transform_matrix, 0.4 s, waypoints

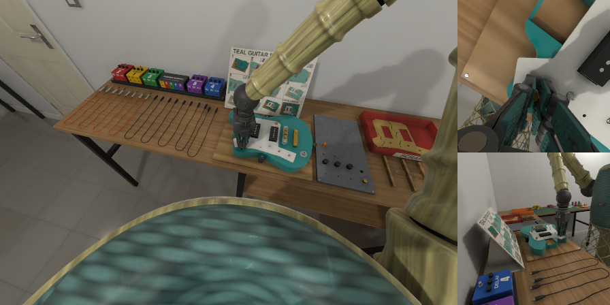R 566 5 79, 0 0 -100, 17 -99 0, 8. Base. Head 7 55. Camera 121 8 636, 57 7 -82, 12 -99 0
matrix: 0.986 0.165 -0.002 0.566 0.165 -0.986 0.004 0.005 -0.002 -0.005 -1.000 0.079; gripper: 0.008
base: 0.000 0.000 0.000
head: 0.119 0.960

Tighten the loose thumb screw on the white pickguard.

matrix: 0.713 -0.701 0.000 0.567 -0.701 -0.713 -0.002 0.005 0.001 0.002 -1.000 0.080; gripper: 0.000
head: 0.119 0.959
